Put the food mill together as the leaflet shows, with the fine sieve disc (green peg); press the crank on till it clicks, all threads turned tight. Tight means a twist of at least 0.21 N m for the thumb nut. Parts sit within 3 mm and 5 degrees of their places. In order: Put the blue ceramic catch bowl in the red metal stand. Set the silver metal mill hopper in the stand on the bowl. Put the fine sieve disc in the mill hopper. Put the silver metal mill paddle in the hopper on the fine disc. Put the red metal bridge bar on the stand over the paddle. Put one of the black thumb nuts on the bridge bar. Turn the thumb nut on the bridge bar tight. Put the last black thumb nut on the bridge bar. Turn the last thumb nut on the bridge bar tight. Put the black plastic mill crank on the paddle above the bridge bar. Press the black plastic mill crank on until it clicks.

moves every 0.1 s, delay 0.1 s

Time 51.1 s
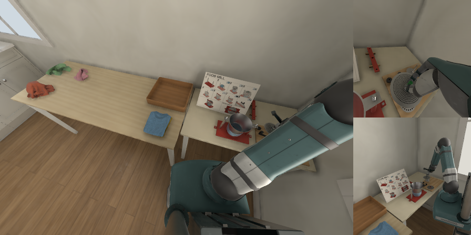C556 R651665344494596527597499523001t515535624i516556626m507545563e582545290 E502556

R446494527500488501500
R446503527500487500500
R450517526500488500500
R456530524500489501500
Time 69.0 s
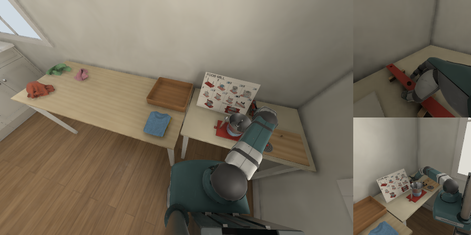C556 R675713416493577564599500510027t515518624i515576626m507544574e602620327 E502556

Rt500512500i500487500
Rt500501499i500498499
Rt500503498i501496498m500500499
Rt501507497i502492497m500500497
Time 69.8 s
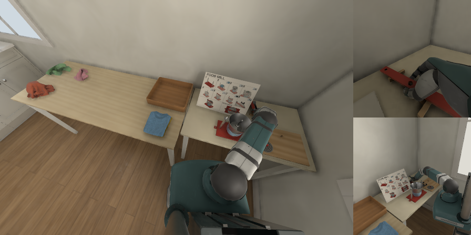C556 R675713416493577564599500510012t515527623i516565625m507544571e602620327 E502556

Ri501492498m500500497
R500497500m500500497
R500487500t502509498i501491498m500500497
R499475498t502507498i501493498m500500497
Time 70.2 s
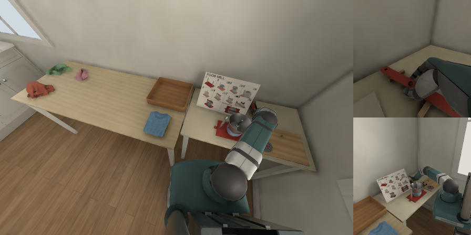C556 R675712415493577564599500510012t515528624i515565625m507544567e602620327 E502556

R493467489t502506499i501494499m500500497
R488463479t501507499i501493499m500501498
R483464470500501500500t501508498i501492498m500501498
R480466464500502500500t501509498i501491498
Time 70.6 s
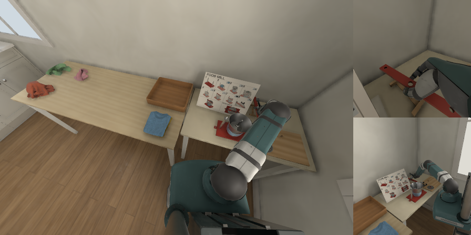C556 R671698409494576564600500509013t515528624i515565625m507545563e602602325 E502556

R479468462
R479468461499502500500t501510498i501490498
R479468461499502501500
R479469461499502501500
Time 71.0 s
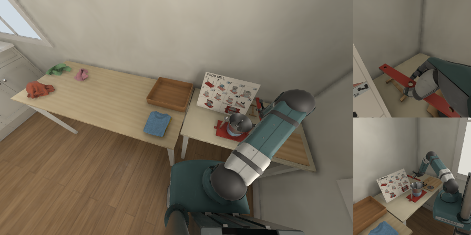C556 R663684393496576564600499506012t515528624i515565625m507545562e598579318 E502556

R479470460499502501500
R478473459500503500500
R476476458500503500500
R475480457499503500500
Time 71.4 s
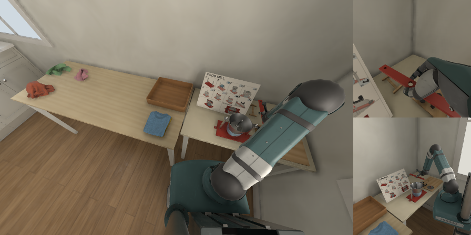C556 R653672375499576564600500502012t514528624i515565626m507545562e592561308 E502556

R473484456499503501500
R472488455500503501500
R472493454500504500500
R473499456500504500500
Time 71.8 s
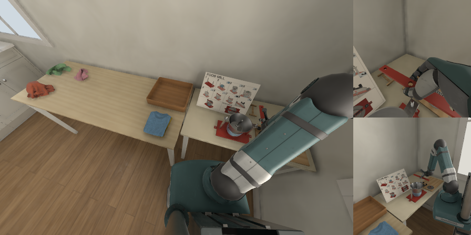C556 R642666356502577564600500497012t514528624i515565626m507545562e584549298 E502556

R478508465499503500500
R484514476499502500500
R492510488
R498504496
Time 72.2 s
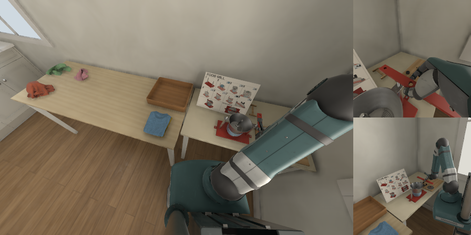C556 R633669342505577564600500493012t514528624i515565626m507545562e582546293 E502556

Rt503510498i502490497
hold
R501500501499500501500
R503505501495497501500
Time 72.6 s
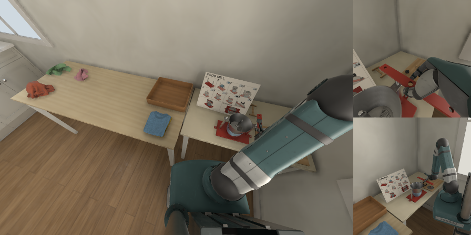C556 R633669342505577564600500493012t515528624i516565625m507545562e583546294 E502556

R504509501490494500500
R506506501486490500500
R508501502483487499500
R508498502482485498500
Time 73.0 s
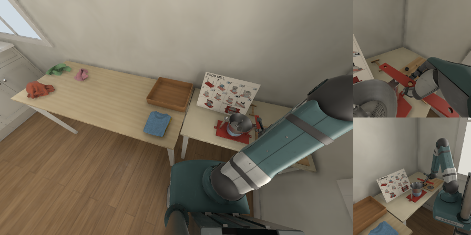C556 R635673342498587550600500504007t516531624i516561624m507545562e583547294 E502556

R508498502482483498500t500506498i500495499
R509498503482482497500
R509499504484481496500
R509499505485480494500t500505499
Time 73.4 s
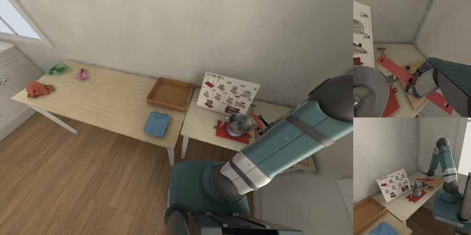C556 R639672342492597524595500530001t517535623i516557623m507545562e582545292 E502556

R508500506486480493500
R507501506487479492500t500505499i500497500
R507502506487479491500
R507502507488479491500t500504499i500497499
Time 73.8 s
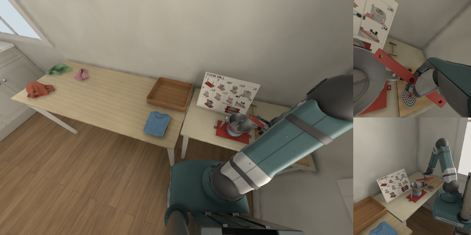C556 R643673344499600502582500558000t517538622i516555624m507545562e583546294 E502556

R506503508489479490500t500503499i500497499
R504503508490478488500t500501500i500500501
R504502508491479487500t500499501i500502501m500500502
R503500507493482488500t500498501m500499503
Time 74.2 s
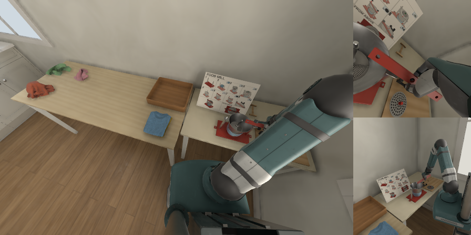C556 R646674346517598488559500581000t516538623i516555624m507545562e584549297 E502556

R501497506494486490500m500499504
R500489503497492495500m500499504
R498481502499497498500t500499500i499500500m500499504
R488482505500497500500m499500504
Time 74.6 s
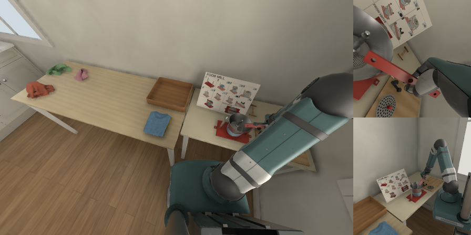C556 R647671348531594485544500590000t516536624i516557625m507544567e583548297 E502556

R478488509500496500500i500501500
R469494513500494500500m500500502
R462498515500492500500t499500500m500500502
R459501516500491501500t499498501i499503501m500499503
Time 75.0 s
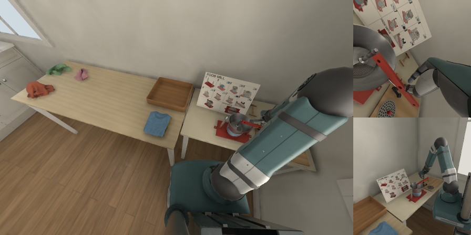C556 R637666353532594487537500593001t516535624i516558625m506544571e577544296 E502556

R458501517500491501500m500500502
R459501517500491501500m500500502
R461501516500491500500t500499500
R469501513501493500500m500500501
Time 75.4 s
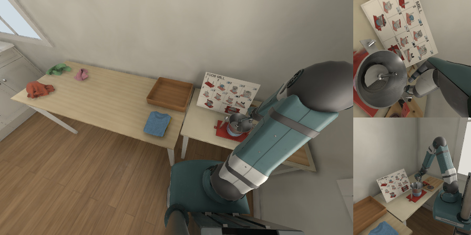C556 R620667359533594492524500597004t515533625i515561626m506543573e570542297 E502556

R478501510500495501500
R488500506
hold
hold
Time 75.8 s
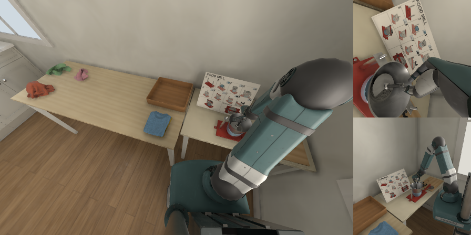C556 R612667363533594494518500598005t515532624i515561626m506543574e567541298 E502556

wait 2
Ri500501500
Rt500495501i499507501
Rt500483503i499518503
Rt500467501i498532501
Rt500463498i499529499
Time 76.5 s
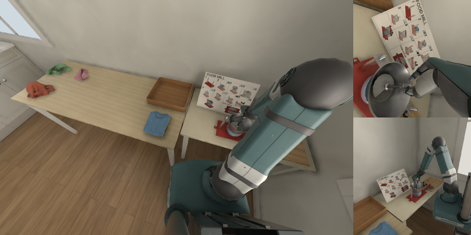C556 R612667363533594494518500598014t515527626i515568627m506543574e567541298 E502556

Ri501520497
Rt500485497i502513497
Ri501510497
Rt500497499
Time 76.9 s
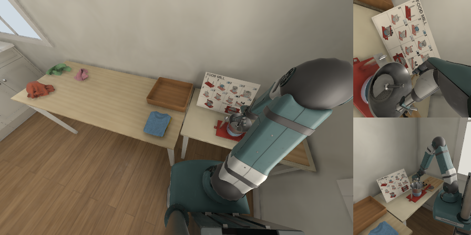C556 R612667363533594494518500598065t515491624i515598626m506543574e567541298 E502556

hold
Rt500506501i500496501
R512501497501503499500t500515501i500487501
R527502492502507499500t500515499
